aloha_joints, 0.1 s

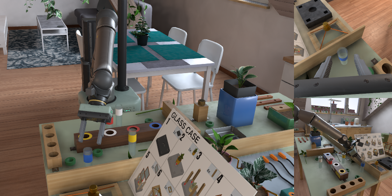R joints 3 30 -13 93 -22 16 -143, 708 -196 129, 62 -35 -71, -49 -87 0, 54. Torso joints 402. Camera 1649 -369 711, -85 34 -41, 35 93 4
[0.049, 0.519, -0.233, 1.620, -0.385, 0.276, -2.500, 0.49, 0.402]

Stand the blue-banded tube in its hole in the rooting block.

[0.060, 0.553, -0.227, 1.595, -0.384, 0.266, -2.498, 0.49, 0.402]
